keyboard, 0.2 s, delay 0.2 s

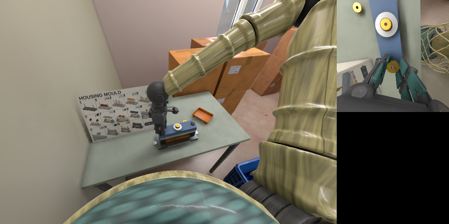R -38 485 348, 0 100 0, -17 0 -99, 27. Base. Head -13 46. Camera 624, 0 72 69, 100 0 0

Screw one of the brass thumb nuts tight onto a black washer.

> z17
